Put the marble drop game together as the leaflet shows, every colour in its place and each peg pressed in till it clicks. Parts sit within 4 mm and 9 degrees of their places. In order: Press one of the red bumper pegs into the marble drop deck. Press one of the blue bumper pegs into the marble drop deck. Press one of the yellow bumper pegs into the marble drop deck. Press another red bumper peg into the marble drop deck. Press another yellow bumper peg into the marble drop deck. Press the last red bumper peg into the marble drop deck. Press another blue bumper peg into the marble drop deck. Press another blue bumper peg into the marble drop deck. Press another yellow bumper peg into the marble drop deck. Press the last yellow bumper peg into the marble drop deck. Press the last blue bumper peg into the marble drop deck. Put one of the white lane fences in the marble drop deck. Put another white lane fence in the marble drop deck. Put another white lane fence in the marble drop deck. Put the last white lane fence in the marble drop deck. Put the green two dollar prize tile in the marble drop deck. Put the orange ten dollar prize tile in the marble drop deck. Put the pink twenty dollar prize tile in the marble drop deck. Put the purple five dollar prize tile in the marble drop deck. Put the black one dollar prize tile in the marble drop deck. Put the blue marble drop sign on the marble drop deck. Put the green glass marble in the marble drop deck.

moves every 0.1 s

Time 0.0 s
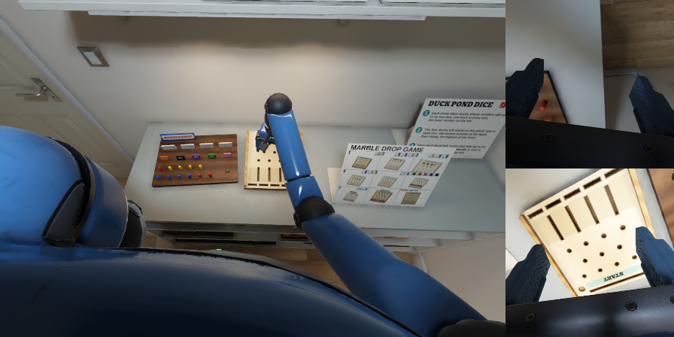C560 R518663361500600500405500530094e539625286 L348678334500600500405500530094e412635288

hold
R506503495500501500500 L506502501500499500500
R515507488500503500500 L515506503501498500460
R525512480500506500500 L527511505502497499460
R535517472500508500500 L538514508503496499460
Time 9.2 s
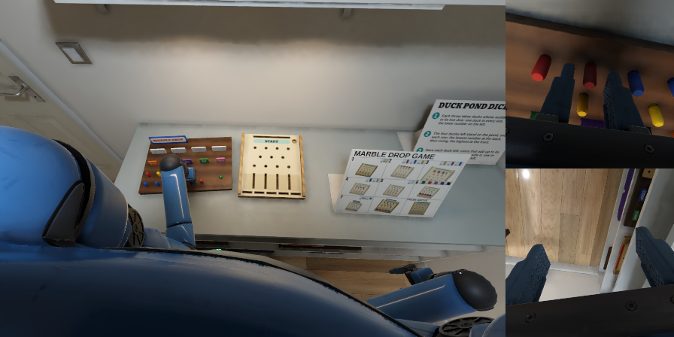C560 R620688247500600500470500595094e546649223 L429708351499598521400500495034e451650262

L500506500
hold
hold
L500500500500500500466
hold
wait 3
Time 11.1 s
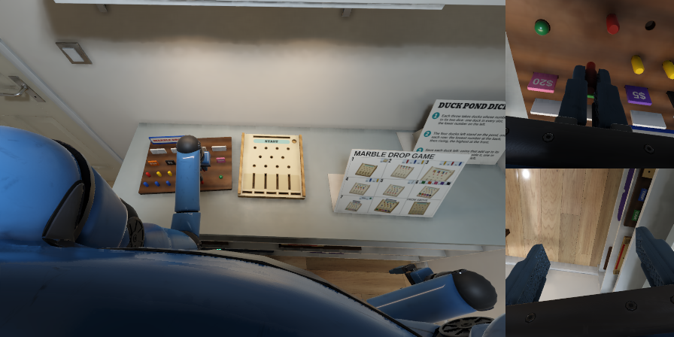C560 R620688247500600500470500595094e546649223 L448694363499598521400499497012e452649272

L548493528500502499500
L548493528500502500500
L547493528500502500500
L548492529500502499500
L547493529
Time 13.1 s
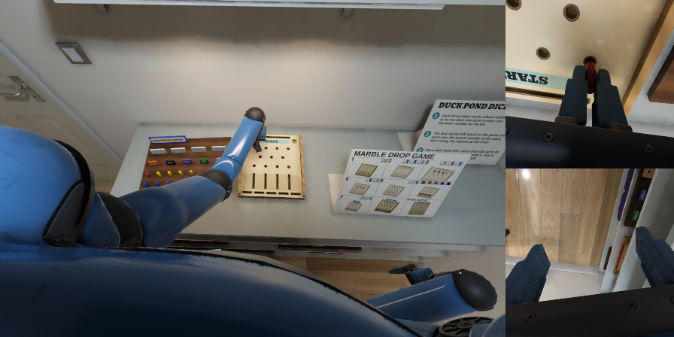C560 R620688246500600500470500595094e546649223 L502698396501598521400500504012e472631310

L500513500
L499514499
L499515499
L499514500
hold
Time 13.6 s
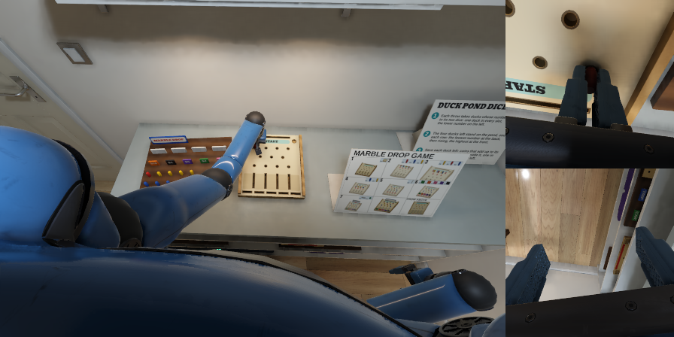C560 R620688247500600500470500595094e546650225 L503702397501597522400500504012e473631312

L499506499
L499502499
L499501499
hold
hold
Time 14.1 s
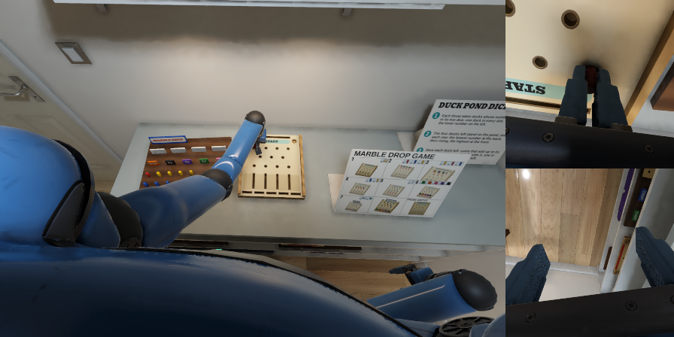C560 R619688246500600500470500595094e546649223 L503701396501598521400500504012e473631310

L500499499
hold
hold
hold
L500499499500500500518
hold
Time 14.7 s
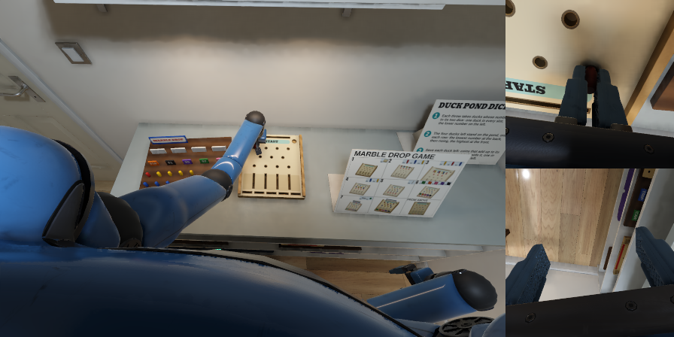C560 R619688246500600500470500595094e546649223 L503701396501598522400500504012e473631310

hold
hold
hold
L499491500
L497481500499500500504
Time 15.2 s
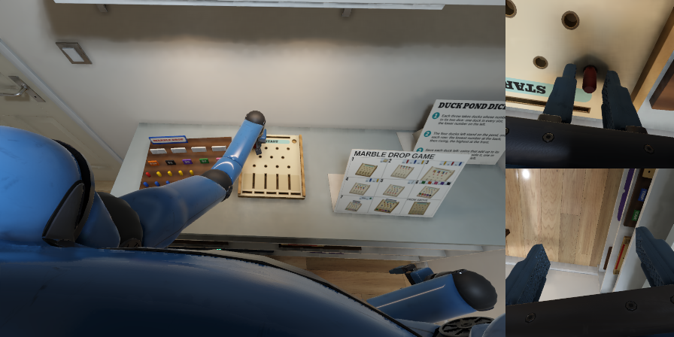C560 R619688247500600500470500595094e546649223 L503700396501598522400500504030e472631310

L484479494
L468484485500499500500
L457493479
L452500477500499500500
L451504477499498500500
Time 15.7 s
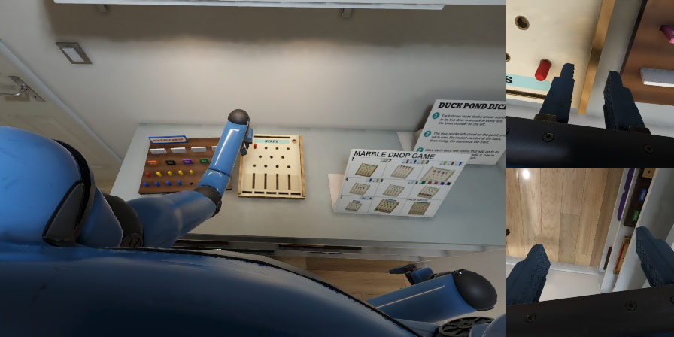C560 R620688247500600500470500595094e546649224 L485693388501598521400500503034e463640299

L451505477
L452505478500499500500
L452505477500499500500
L452505477500498501500
L451505477
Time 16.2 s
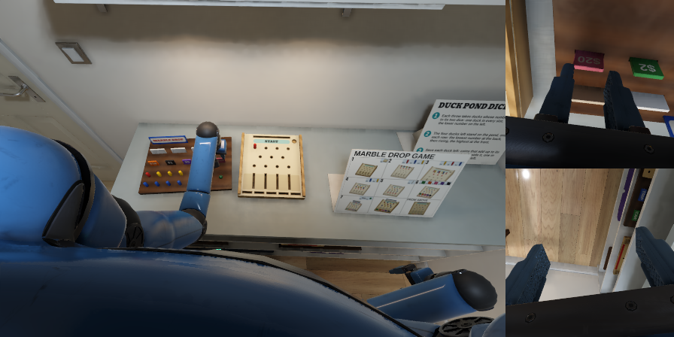C560 R619688247500600500470500595094e546649223 L459695376500598521400500500034e453646284

L452504477
L452504478500498500500
L452505478
L452505478
L453504478499499501500
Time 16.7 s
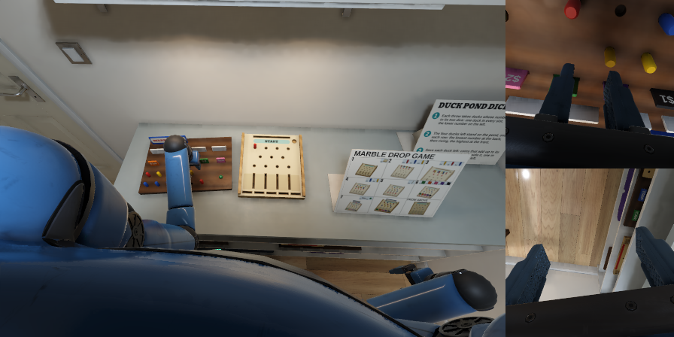C560 R620688247500600500470500595094e546649223 L432698363500598521400501498034e449649273

L452505477499498501500
L452505478
L454504479500499500500
L463505483500499501500
L475505488500499501500
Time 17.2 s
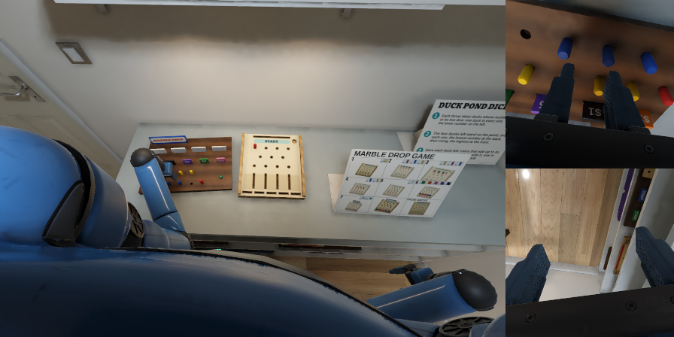C560 R620688247500600500470500595094e546649224 L407701352500598521400501496034e446649270

L487504494
L496501498
hold
hold
L501509500500499500500
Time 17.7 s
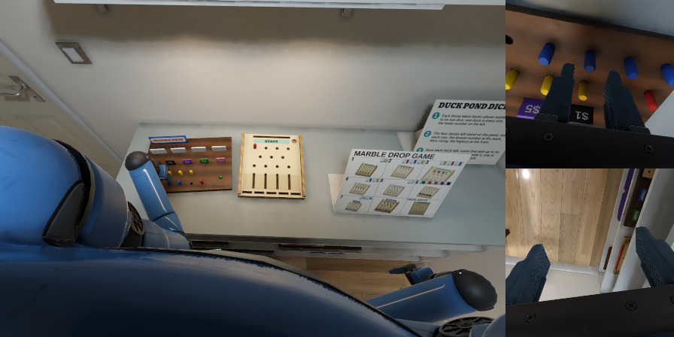C560 R619688247500600500470500595094e546649223 L404701350499598521400500495034e445649269

L501517500
L501518500
L500515500
L500509499
hold
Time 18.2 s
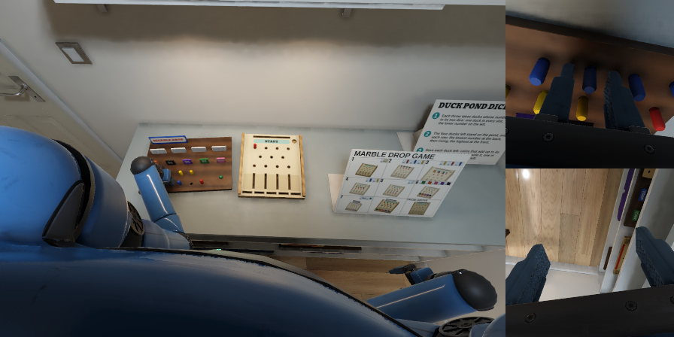C560 R620688246500600500470500595094e546649223 L404709350499598521400500495034e446649269

hold
L500499500500500500466
hold
hold
hold
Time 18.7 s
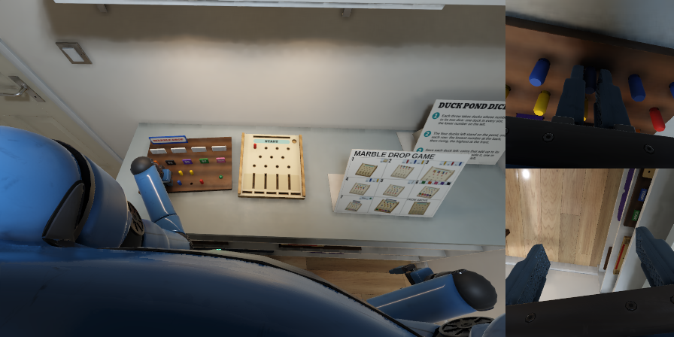C560 R620688247500600500470500595094e546649223 L404709350499598521400500495013e446649269

hold
hold
L500498500
L501487500
L503476501
L515471506
